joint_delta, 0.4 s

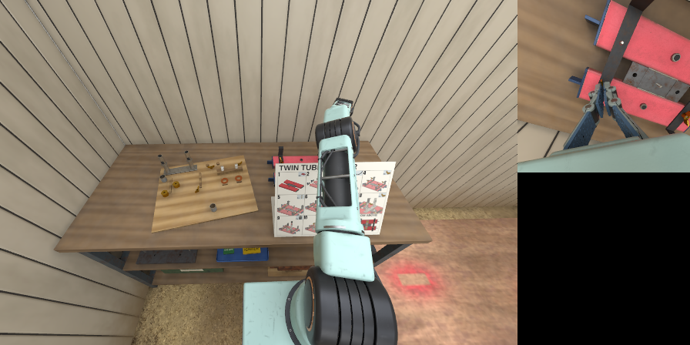R joints 10 76 -29 38 30 70 116, 686 -225 57, 0 0 -100, -58 81 0, 3. Torso joints 444. Base. Head -2 48. Camera -1 132 728, 66 -2 -75, -3 -100 0

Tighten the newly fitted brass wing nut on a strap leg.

R486514437492563517940497 B500500500
